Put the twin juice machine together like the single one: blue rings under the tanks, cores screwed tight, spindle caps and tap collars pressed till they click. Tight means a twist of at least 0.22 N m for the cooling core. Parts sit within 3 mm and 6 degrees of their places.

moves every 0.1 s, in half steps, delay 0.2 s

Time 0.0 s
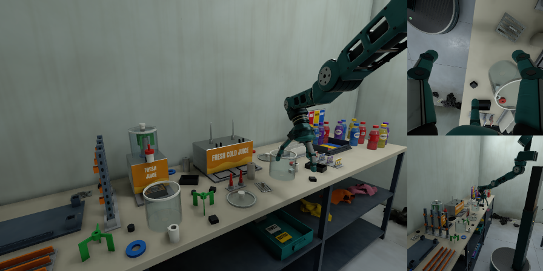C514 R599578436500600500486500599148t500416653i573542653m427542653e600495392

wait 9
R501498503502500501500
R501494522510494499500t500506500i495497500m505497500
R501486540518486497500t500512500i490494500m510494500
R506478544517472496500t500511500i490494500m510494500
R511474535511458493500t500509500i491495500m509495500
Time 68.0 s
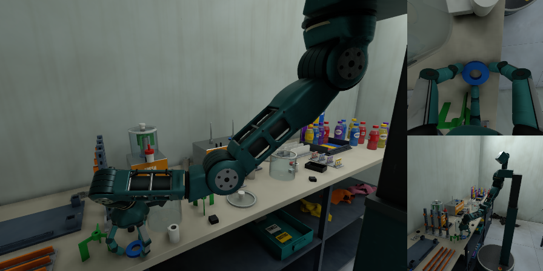C514 R447610363500600500485500401056t500466653i532519652m467519652e510549354

Rt500501499i501500500m504498500
Rt500503499i498499500m502499500
Rt500506498i494496498m506497498
Rt500507498i492495498m507496498
hold
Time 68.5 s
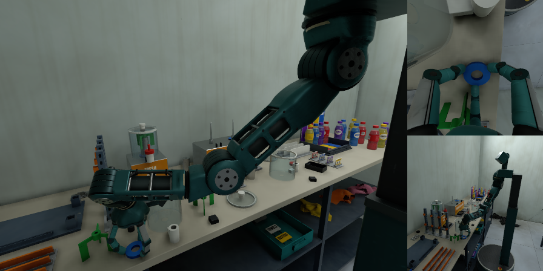C514 R447609363500600500485500401050t500470653i531518652m471517653e510549354

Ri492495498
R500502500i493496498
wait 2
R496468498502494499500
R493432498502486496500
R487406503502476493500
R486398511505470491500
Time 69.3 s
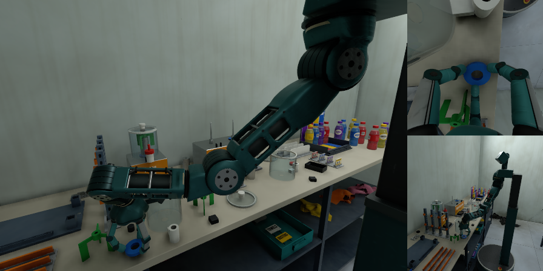C514 R447605363501600501489501401048t500471652i530517652m471517652e510549354

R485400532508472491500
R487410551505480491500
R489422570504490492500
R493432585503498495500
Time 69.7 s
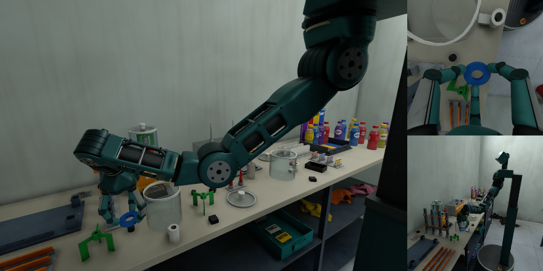C514 R444584368507600506509505401048t500471652i530517652m471517652e506544354

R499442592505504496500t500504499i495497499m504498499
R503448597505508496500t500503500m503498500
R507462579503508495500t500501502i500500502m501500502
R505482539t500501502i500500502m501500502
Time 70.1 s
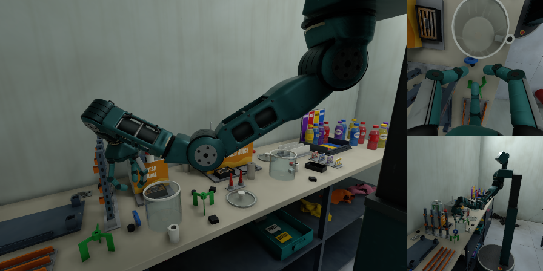C514 R443569387511599508509507401033t500478651i523513650m478513651e500538362

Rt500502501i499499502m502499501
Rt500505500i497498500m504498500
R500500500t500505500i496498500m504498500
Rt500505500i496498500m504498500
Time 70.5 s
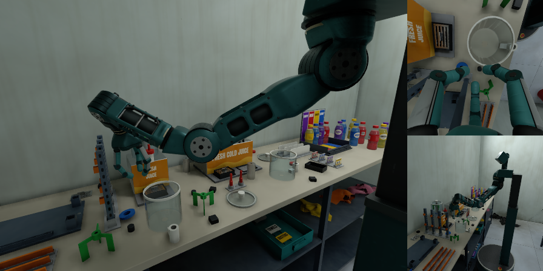C514 R444565394513599509507508401030t500480652i522513652m479512652e499534368

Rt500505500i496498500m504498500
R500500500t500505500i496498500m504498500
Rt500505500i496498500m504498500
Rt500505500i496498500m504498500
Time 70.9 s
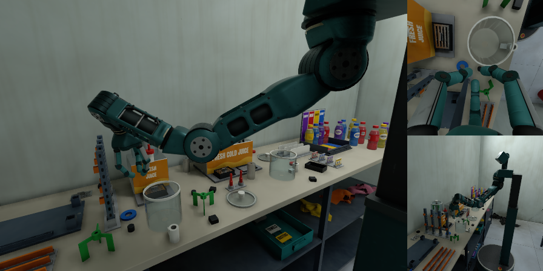C514 R444565395513599509507508401019t500486652i517510652m484509652e499534368

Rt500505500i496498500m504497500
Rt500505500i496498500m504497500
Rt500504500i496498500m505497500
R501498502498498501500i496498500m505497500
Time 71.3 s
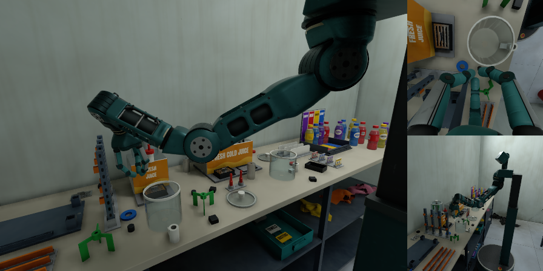C514 R444565394513599509507508401008t500492652i513508652m488507653e499534367

R508492507495490507500i496497500m505497500
R517490512491480515500t500495500i499499500m500500499
R528498519489470522500t500489500i504503500m495503499
R534506527489462524500t500485500i510506500m489506499
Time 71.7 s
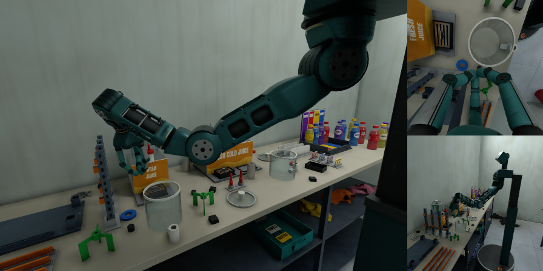C514 R445564395509599507512506401001t500494653i510506653m491505654e500536368

R525502534497456525500t500483500i514508500m485508500
R507498538510454523500t500482500i516509500m484509500
R486506537523454510500t500482499i516509500m483510500
R465524533530456499500t500484500i515508500m485508500
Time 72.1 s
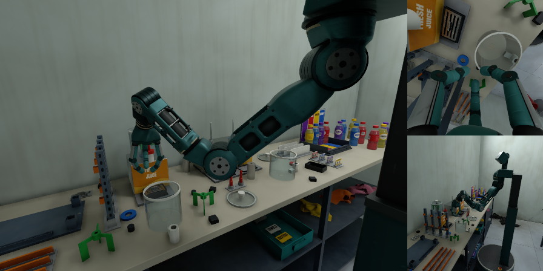C514 R450564402489599503540507409029t500476653i520511653m480511653e511550374

R443548522525460490500t500490500
R432568511514462486500
R430582499503466488500
R439590490491472489500
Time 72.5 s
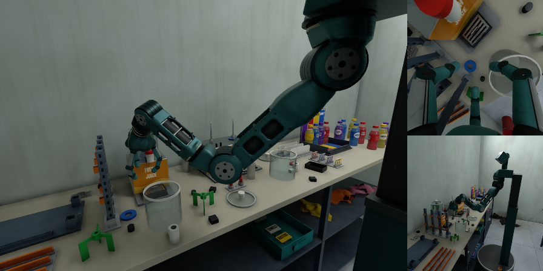C514 R441572408489598517567520429066t500458653i535520653m465520653e515553374

R452596482483478491500
R463596476478482492500
R477586477479488496500
R488570482483494498500
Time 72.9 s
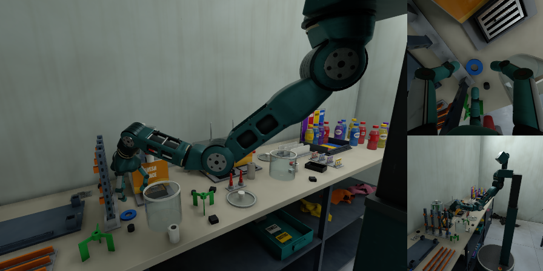C514 R429592405495600507582508443068t500458653i537521653m463521653e510548376

R497540490490498500500
R499512496
hold
hold
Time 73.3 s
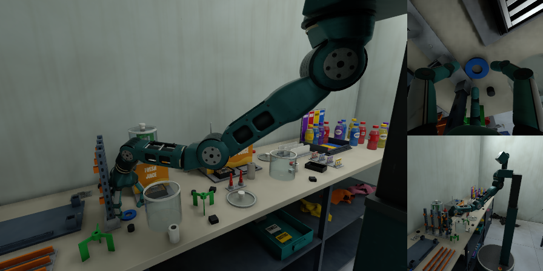C514 R426604402497600497585501447068t500458653i537521653m463521653e507544378

R503508500
R506518501499500498500
R504526499
R500528500
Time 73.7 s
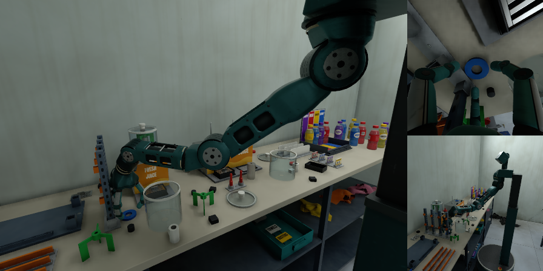C514 R427605402497600497585501447068t500458653i537521653m463521653e507545378

R500518500
R500506500
Rt500506500i496498500m505497500
R500506500500500500500
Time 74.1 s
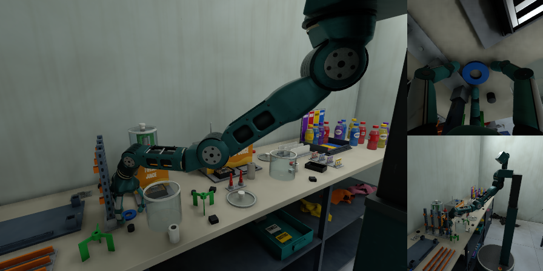C514 R427609402497600497584501447068t500458653i536521652m463521653e507544379

Rt500506500
Rt500506500i496498501m505497500
Rt500506500m505497500
Rt500506500i496498500
